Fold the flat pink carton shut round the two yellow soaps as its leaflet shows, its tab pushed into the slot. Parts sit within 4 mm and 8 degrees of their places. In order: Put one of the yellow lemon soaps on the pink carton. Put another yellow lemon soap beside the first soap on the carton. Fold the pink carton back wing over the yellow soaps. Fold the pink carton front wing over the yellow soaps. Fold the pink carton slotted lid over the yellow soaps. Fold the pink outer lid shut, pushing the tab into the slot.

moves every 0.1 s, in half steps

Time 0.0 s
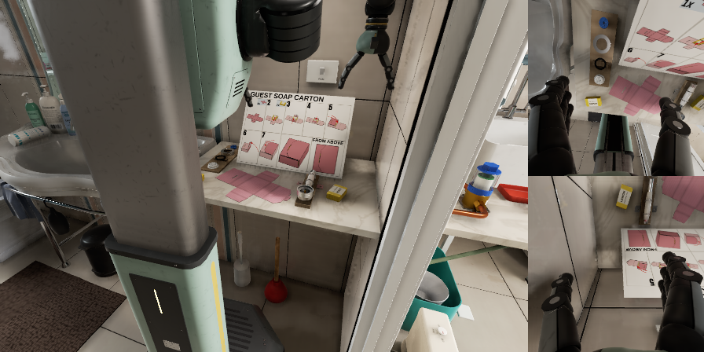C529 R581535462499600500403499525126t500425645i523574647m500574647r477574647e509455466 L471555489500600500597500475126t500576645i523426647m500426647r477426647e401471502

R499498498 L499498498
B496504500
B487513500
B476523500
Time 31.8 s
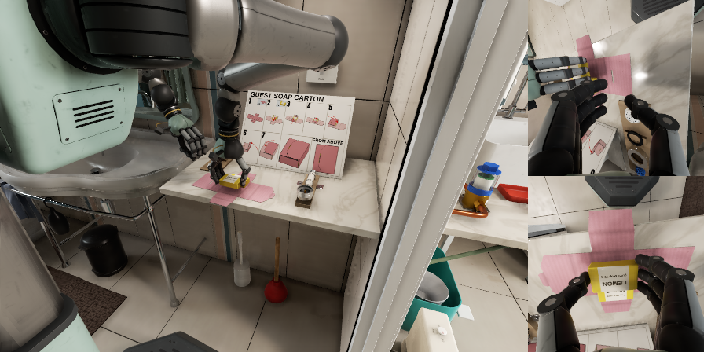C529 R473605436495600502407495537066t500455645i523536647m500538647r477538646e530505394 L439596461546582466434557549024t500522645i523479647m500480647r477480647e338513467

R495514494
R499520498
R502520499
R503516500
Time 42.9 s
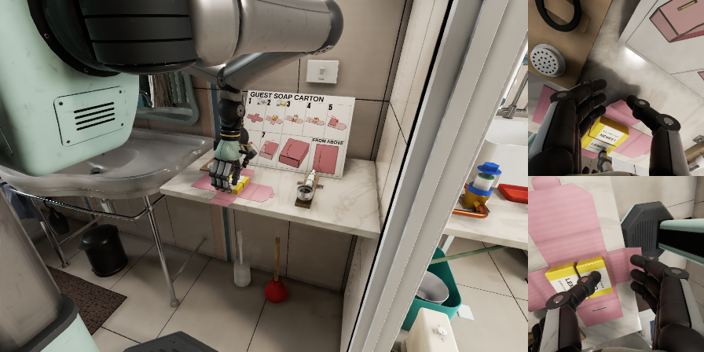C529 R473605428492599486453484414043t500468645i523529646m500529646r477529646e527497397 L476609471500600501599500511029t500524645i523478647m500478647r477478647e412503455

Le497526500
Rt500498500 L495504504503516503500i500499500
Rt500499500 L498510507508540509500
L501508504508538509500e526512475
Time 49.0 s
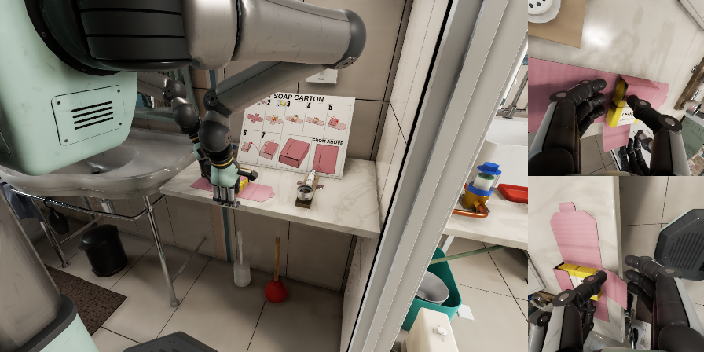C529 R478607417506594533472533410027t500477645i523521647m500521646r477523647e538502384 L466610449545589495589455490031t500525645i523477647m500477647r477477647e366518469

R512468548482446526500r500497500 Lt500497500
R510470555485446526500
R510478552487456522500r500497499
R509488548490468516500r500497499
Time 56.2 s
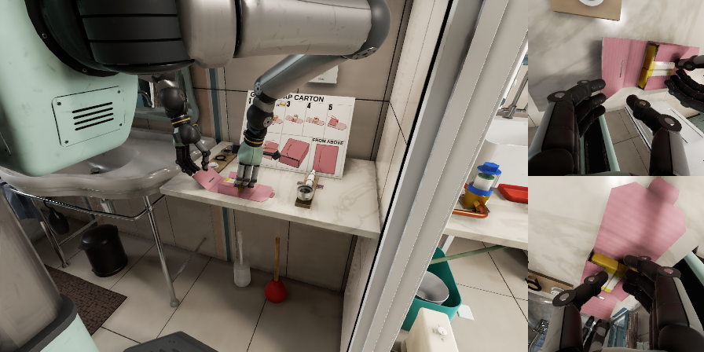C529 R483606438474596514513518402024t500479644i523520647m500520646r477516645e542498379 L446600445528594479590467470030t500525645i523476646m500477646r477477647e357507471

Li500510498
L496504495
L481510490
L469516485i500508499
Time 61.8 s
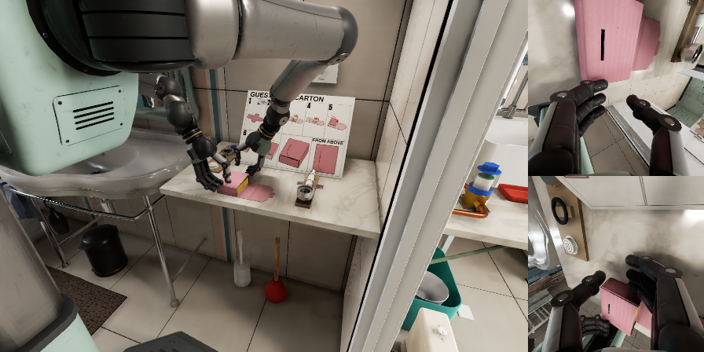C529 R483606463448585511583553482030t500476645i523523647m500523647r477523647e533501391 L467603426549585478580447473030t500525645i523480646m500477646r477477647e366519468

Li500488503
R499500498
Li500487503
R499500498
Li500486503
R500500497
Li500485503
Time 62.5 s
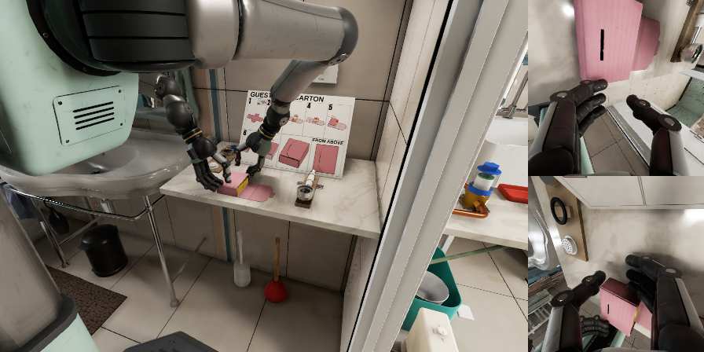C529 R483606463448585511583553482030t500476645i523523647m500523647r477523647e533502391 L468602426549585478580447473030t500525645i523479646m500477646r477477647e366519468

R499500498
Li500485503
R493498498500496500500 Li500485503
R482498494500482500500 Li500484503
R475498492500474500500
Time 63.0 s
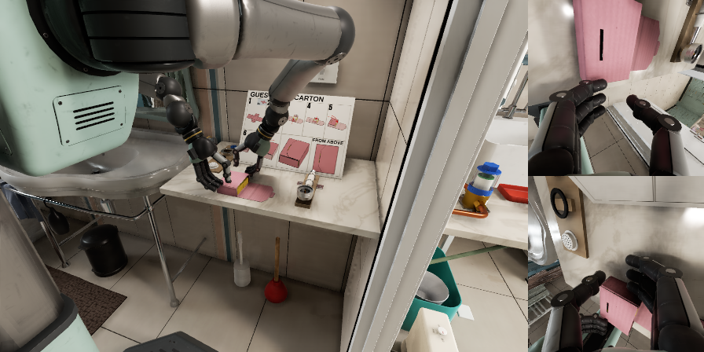C529 R481606462447585507584553489030t500476645i523523647m500523647r477523647e532501392 L468602426549585478580447473030t500525645i523478646m500477646r477477647e366519468

R474498491500478500500
R481498490500486500500 Li500484503
R488498489
R495498491 Li500483503
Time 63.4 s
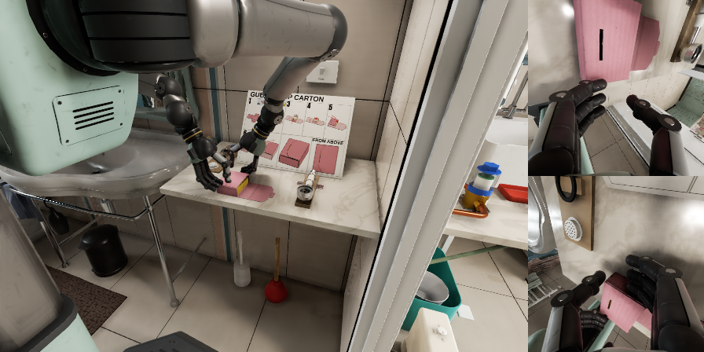C529 R477606460447585503585553496030t500476645i523523647m500523647r477523647e529500395 L468602426549585478580447473030t500525645i523478646m500477646r477477647e366519468

R496498493
R496500493
Rr500499500
Li500483504
Rr500498499
hold
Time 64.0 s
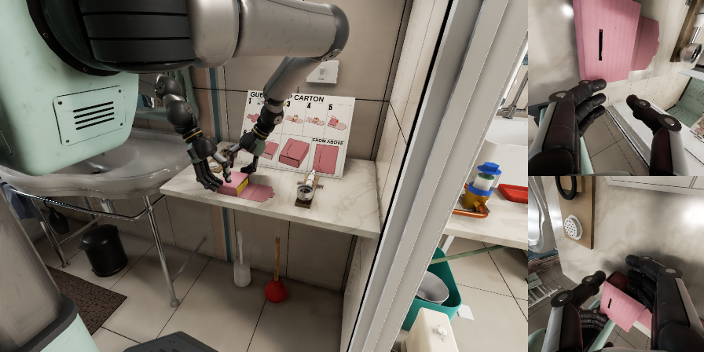C529 R477606460447585503585553496030t500476645i523523647m500523647r477524647e530500395 L468602426549585478580447473030t500525645i523477647m500477646r477477647e366519468

hold
R496498495 L497506500
hold
L497506500i500483503
R499498498r500497500
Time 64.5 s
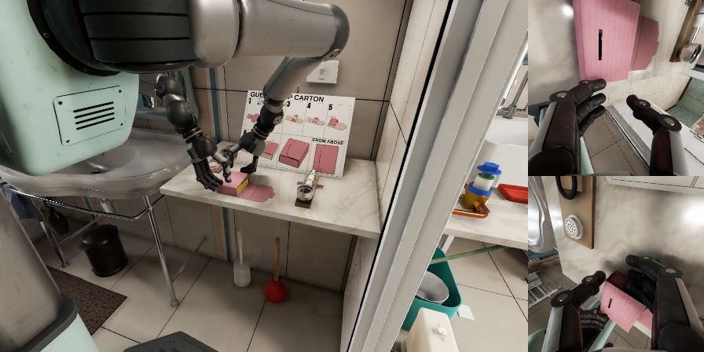C529 R477606460447585503585553497030t500476645i523523647m500523647r477524647e530500394 L468602426549585478580447473030t500525645i523477647m500477646r477477647e366519469

R505498506
R515498511499502498500r500496500
R524496506499508496500r500499500
R537496497499518493500r500501500 L497506500
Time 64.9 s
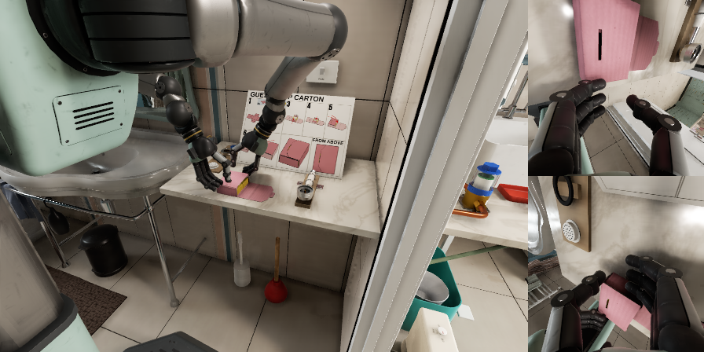C529 R480606461448586503585552494030t500476645i523523647m500523647r477521647e530500395 L468602426549585478580447473030t500525645i523477647m500477646r477477647e366519468

R556494486499530490500 Li500484502
R557494483499530490500
R535496488500518494500
hold
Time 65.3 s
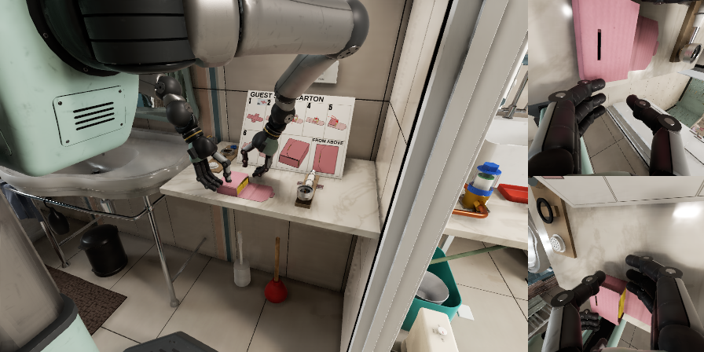C529 R490605459455588512586547478030t500476645i523523647m500523647r477522647e536498387 L468602426549585478580447473030t500525645i523476647m500477646r477477647e366519469

hold
hold
Li500486502
R499498498
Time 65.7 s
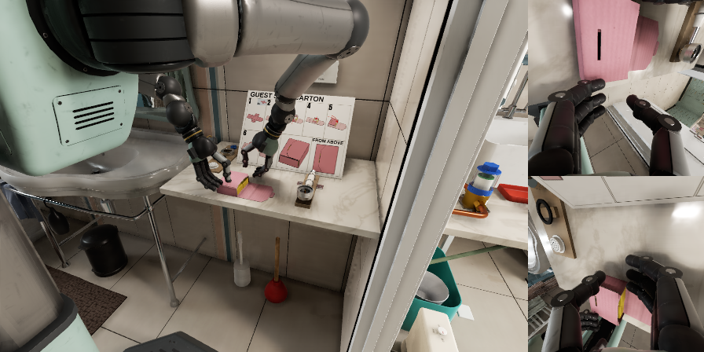C529 R490605459455588512586547478030t500476645i523523647m500523647r477522647e536498387 L468602426549585478580447473030t500525645i523476647m500477646r477477647e366519469

R500498497
R509494492
R521490485499502498500 Li500487502
R532488467496504495500
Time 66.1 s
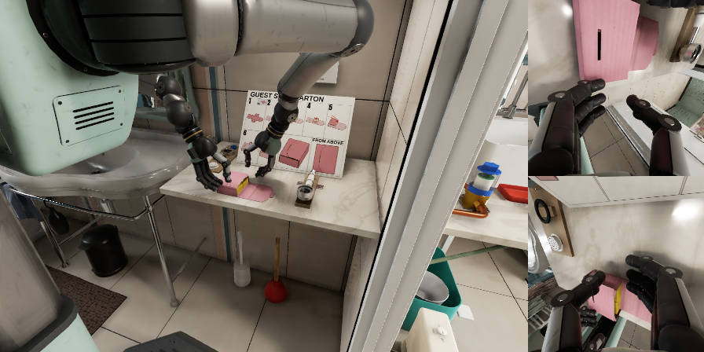C529 R493604457456589512586546477030t500476645i523523647m500523647r477522647e538497385 L468602426549585478580447473030t500525645i523476647m500477646r477477647e366519469

R539486451495504494500
R535490433493506495500
R523496417492506494500e536498443
R510500407493506492500e535502436 Li500488502
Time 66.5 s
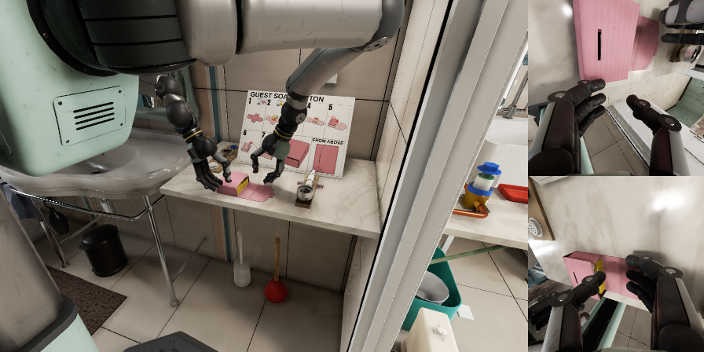C529 R500603441461591510587541471030t500476645i523523647m500523647r477522647e544494375 L468602426549585478580447473030t500525645i523476646m500477646r477477647e366519469

R502502404492506494500e529502438 Li500488503
R497506408492504494500e524498448
R493512419493504495500e518504456
R493514440495504497500e513516466
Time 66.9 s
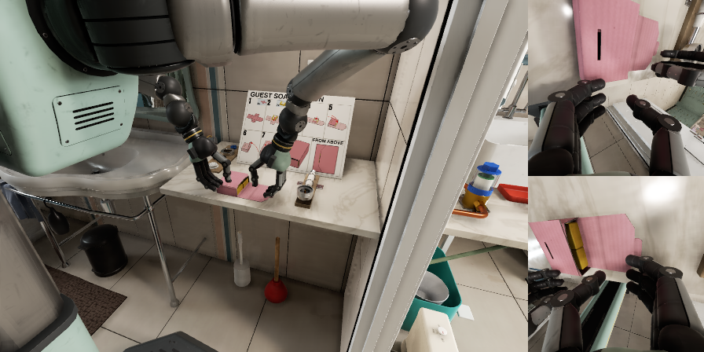C529 R500605423465593507587536466030t500476645i523523647m500523647r477522647e550494362 L468602426549585478580447473030t500525645i523476647m500477646r477477647e366519469

R495512460e510522475
R496506480497500497500e503516492 Li500489502
R496502493499500498500
hold
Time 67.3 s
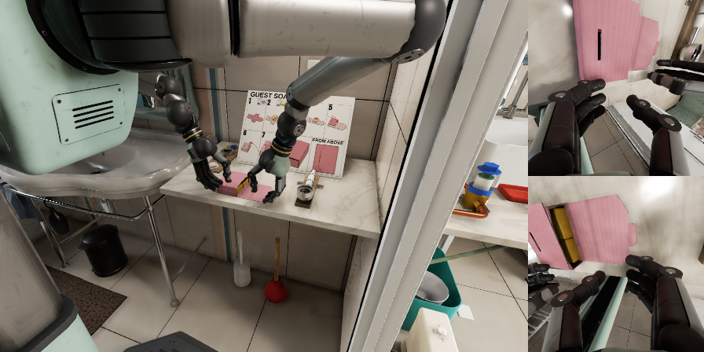C529 R500606419466594506587534465030t500476645i523523647m500523647r477522647e551498358 L468602426548585478580447473030t500525645i523476647m500477646r477477647e366518468

hold
Li500489503
hold
Li500490503
R497496500
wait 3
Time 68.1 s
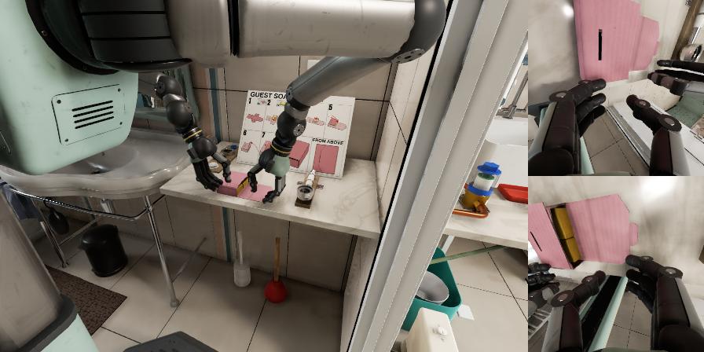C529 R499606419466594506587534465030t500476645i523523647m500523647r477522647e551498358 L468602426548585478580447473030t500525645i523477647m500477646r477477647e366518468

R500502500
R500508500
R500514500
R502518499 Li500490502
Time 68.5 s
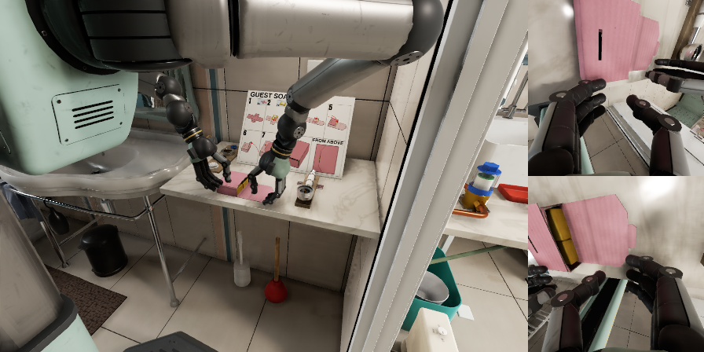C529 R500608419465594506587534465030t500476645i523523647m500523647r477522647e551498358 L468602426548585478580447473030t500525645i523477647m500477646r477477647e366518468

R502514499
R499508498
hold
R497500500
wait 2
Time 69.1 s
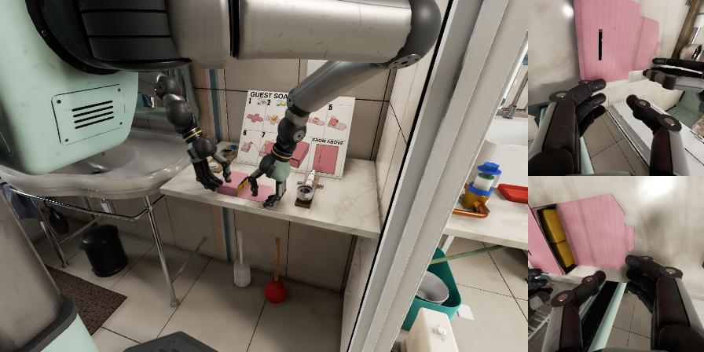C529 R500610419466594506587534465030t500476645i523522646m500523647r477522647e551500359 L468602426548585478580447473030t500525645i523477647m500477646r477477647e366518468

R494500500
R490500501i500501500
R489498502
R491498502
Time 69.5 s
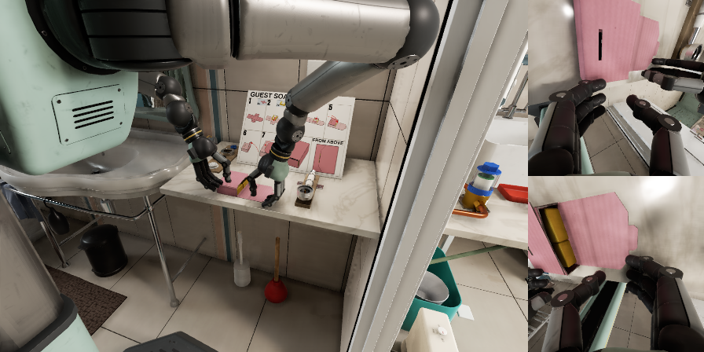C529 R499610419466594506587534465030t500476645i523523646m500523647r477522647e551500359 L468602426548585478580447473030t500525645i523477647m500477646r477477647e366518468

R493498501
R493500501
R496498501
R496494501
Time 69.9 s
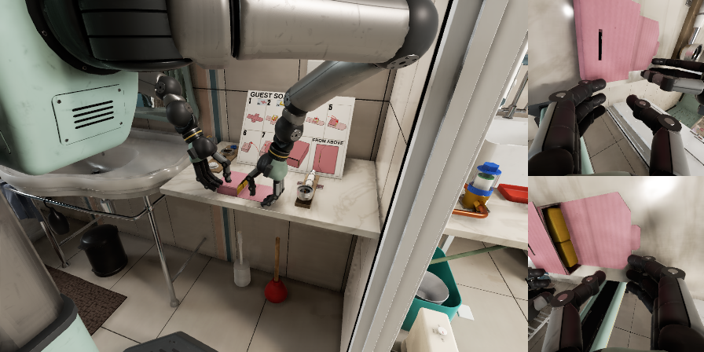C529 R498610420466594506587534465030t500476645i523525647m500523647r477522647e551500360 L468602426548585478580447473030t500525645i523477647m500477646r477477647e366518468

R496490501i500497500 Li500490502
R496486501i500496500
R496482501i500494500
R493480501 L497504500
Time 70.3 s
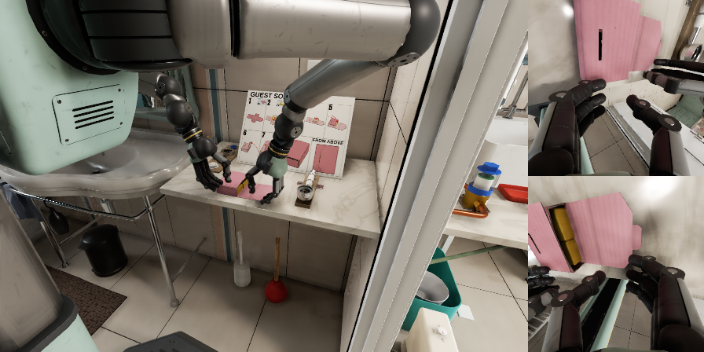C529 R498607420466594506587534465030t500476645i523527648m500523647r477522647e551499359 L468602426548585478580447473030t500525645i523477647m500477646r477477647e366518468

R490478503i500493499
R485478505i500492498
R484478506i500491497
R483480504i500489497
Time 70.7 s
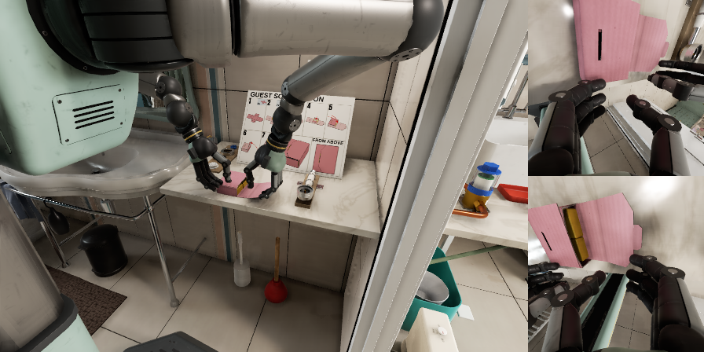C529 R497603420466594506587534464030t500476645i523528648m500523647r477522647e551497359 L468602426548585478580447473030t500525645i523477647m500477646r477477647e366518468

Ri500488497
Ri500486496
R493500501i500487496
Ri500487497
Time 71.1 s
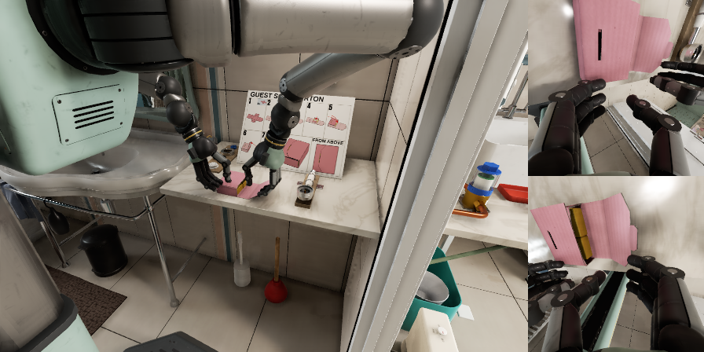C529 R496601421466594506587533464030t500476645i523524646m500523647r477522647e551496359 L468602426548585478580447473030t500525645i523477647m500477646r477477647e366518468

hold
Li500491502
hold
hold
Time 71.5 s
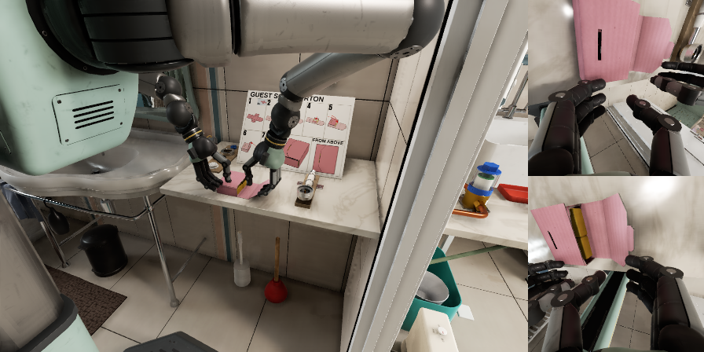C529 R496601421467594506587533464030t500476645i523522646m500523647r477522647e551496359 L468602426548585478580447473030t500525645i523477647m500477646r477477647e366518468

R506502498i500498500
R519504494501500502500t500504499i500499500m500498499r500498499
R528510492500500500500t500506498m500497499r500497499
R529514494497500497500t500507498i500500501m500497499r500497499 Li500491502
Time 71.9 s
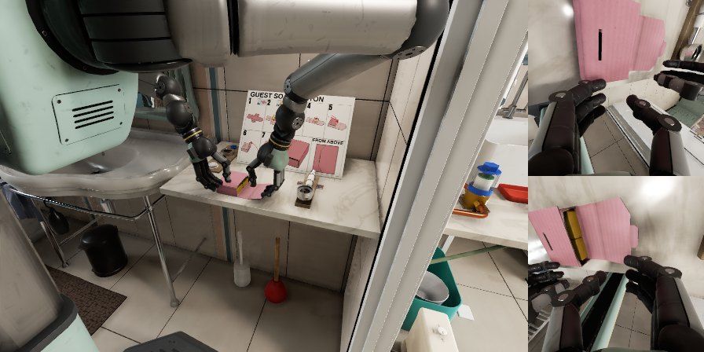C529 R499602420466594506587534464026t500478644i523520646m500521646r477521646e551496357 L467602426548585478580447473030t500525645i523477647m500477646r477477647e366518468

R527520501496500493500t500500501i500501501m500500501r500500501
R522526507495498488500t500501501i500497501m500498501r500498501
R513528512t500502501i500496500m500497501r500497501e487502534
R505524515499500496500i500495500m500495500r500495500
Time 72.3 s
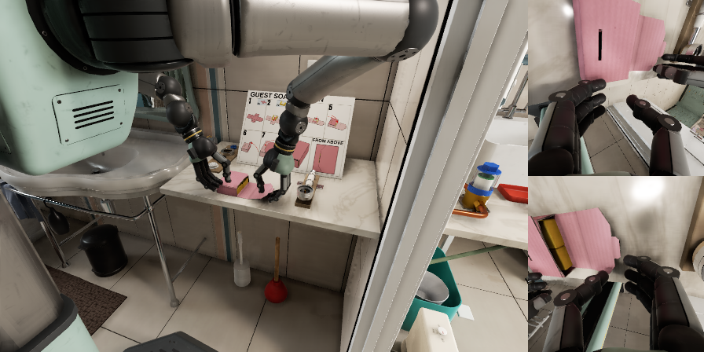C529 R504608421471596503589528464022t500480645i523519647m500519647r477519647e550497362 L467602426548585478580447473030t500525645i523477647m500477646r477477647e366519468

R498514510499500496500t500501500i500499500m500499500r500499500
R492506507499500493500t500505499i500497499m500497499r500497499
R490504506497500487500t500499500i500499500m500499500r500499500
R487502506493498480500t500503499i500498499m500498499r500498499
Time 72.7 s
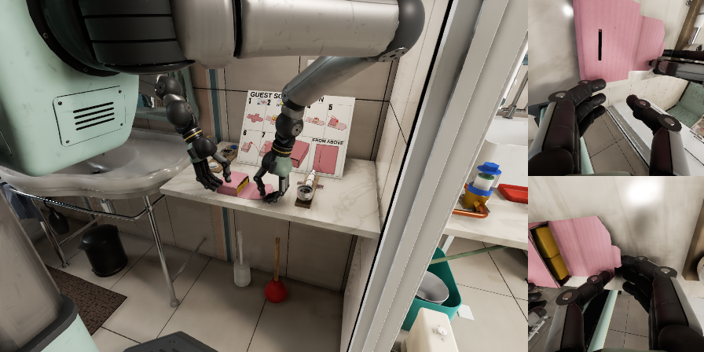C529 R504610423477597502590522464015t500484644i523516646m500516646r477516646e548498367 L468602426548585478580447473030t500525645i523477646m500477646r477477647e366519469

R487500503489498472500t500506498i500496499m500496499r500496499
R487500503490498469500t500509497i500494498m500495499r500495499
R489500502489498472500m500496499r500496499
R491500502490498477500i500493498m500497499r500497499
